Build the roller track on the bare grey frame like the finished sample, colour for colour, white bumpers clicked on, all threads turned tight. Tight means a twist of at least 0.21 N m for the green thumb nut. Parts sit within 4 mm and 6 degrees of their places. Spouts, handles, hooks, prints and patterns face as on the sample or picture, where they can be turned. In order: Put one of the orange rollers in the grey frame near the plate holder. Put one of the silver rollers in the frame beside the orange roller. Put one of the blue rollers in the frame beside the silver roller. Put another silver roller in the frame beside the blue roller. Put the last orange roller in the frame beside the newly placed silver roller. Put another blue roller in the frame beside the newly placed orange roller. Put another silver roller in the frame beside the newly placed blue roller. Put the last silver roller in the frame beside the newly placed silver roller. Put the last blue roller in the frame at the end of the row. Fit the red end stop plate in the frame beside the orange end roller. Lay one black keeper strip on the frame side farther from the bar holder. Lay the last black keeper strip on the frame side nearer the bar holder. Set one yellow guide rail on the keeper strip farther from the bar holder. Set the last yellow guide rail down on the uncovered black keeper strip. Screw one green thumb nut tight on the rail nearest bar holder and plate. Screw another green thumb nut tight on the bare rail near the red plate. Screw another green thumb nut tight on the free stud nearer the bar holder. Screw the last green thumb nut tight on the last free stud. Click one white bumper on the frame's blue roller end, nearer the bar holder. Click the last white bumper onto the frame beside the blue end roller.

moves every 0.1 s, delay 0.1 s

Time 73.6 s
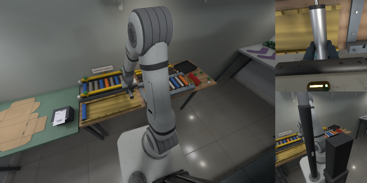C553 R485658367499600499594501533031e507526316

R552500521
R552500521
R552500522
R552499522
R552501522
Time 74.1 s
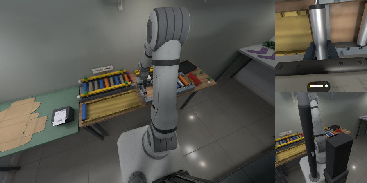C553 R515658379499600499594501533031e522527323

R550504521
R541516517
R530525512
R516525507
R506518503
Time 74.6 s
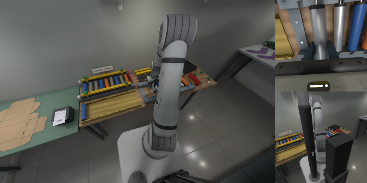C553 R533666387499600499594501533031e530532331

R501508501
R500502500
hold
hold
R500506500
R500513500
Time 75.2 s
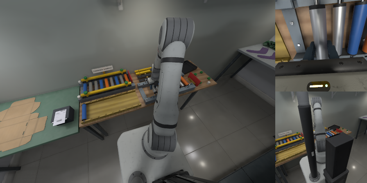C553 R534669387500600499594501533031e531535335

R500518500500500499500
R500519500
R500515500
R500511500500500500511
R500505500
